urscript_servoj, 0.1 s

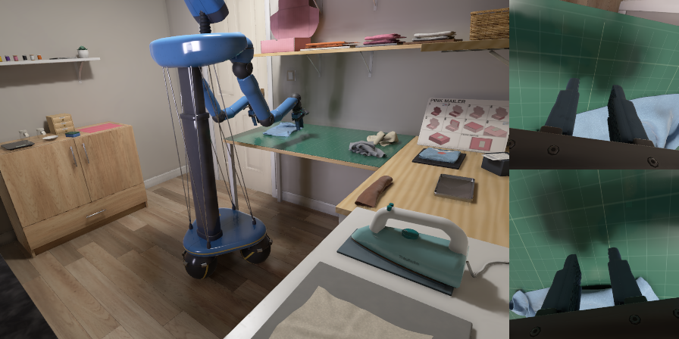R joints 2 24 88 1 -97 -93, 628 -233 866, 27 0 -96, -96 -1 -27, 33. L joints -8 20 94 -2 -99 -82, 600 150 867, 27 0 -96, 96 0 27, 35. Torso joints 648. Base. Camera -1194 -1401 1380, 70 62 -36, 65 -76 -6
servoj([0.0381, 0.4181, 1.5418, 0.0147, -1.6899, -1.6151]) # right
rq_move(165) # right
servoj([-0.1416, 0.3545, 1.6415, -0.0399, -1.7279, -1.4374]) # left
rq_move(160) # left
set_torso([0.648])
set_base([0.000, 0.000, 0.0000])

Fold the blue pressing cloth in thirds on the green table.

servoj([0.0572, 0.4011, 1.5653, 0.0034, -1.8100, -1.6287]) # right
rq_move(154) # right
servoj([-0.1789, 0.3185, 1.6871, -0.0301, -1.8514, -1.4001]) # left
set_base([0.000, 0.000, 0.0001])
